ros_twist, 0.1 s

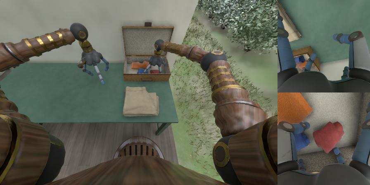R 851 -160 855, 1 1 -100, -86 -50 -2, 126, tips 0 -73 179, 145 0 158, 0 73 179, -146 0 158. L 646 317 1035, 0 -1 -100, -47 88 -1, 90, tips 0 55 179, 146 0 158, 0 -55 179, -146 0 157. Base. Head 0 56. Camera 109 2 1549, 55 0 -83, 1 -100 0

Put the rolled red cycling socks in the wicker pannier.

right_twist: {linear: {x: -0.012, y: -0.001, z: 0.101}, angular: {x: -0.07, y: 0.11, z: -0.08}}
right_gripper: {position: 0.126}
right_thumb: {thumb_x: 0.000, thumb_y: 0.000, thumb_z: 0.000}
right_index: {index_x: 0.000, index_y: 0.000, index_z: 0.000}
right_middle: {middle_x: 0.000, middle_y: 0.000, middle_z: 0.000}
right_ring: {ring_x: 0.000, ring_y: 0.000, ring_z: 0.000}
left_twist: {linear: {x: 0.000, y: 0.000, z: 0.000}, angular: {x: 0.00, y: 0.00, z: 0.00}}
left_gripper: {position: 0.090}
left_thumb: {thumb_x: 0.000, thumb_y: 0.000, thumb_z: 0.000}
left_index: {index_x: 0.000, index_y: 0.000, index_z: 0.000}
left_middle: {middle_x: 0.000, middle_y: 0.000, middle_z: 0.000}
left_ring: {ring_x: 0.000, ring_y: 0.000, ring_z: 0.000}
cmd_vel: {linear: {x: 0.000, y: 0.000}, angular: {z: 0.00}}
head: {pan: 0.00, tilt: 0.00}
